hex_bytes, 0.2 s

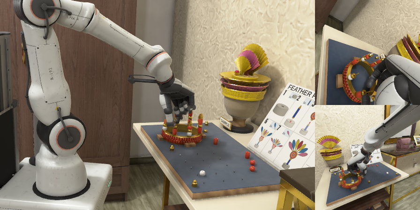R 99 432 1268, 22 97 -10, 41 0 91, 9, tips 24 45 155, 25 89 157, 9 62 105, -14 57 93, -31 56 84. Camera 527, 2 27 96, 100 -6 0

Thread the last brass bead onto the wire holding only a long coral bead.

7B28136D0800800800E927FF7EC7F380181E7F5800800800800800800800800800
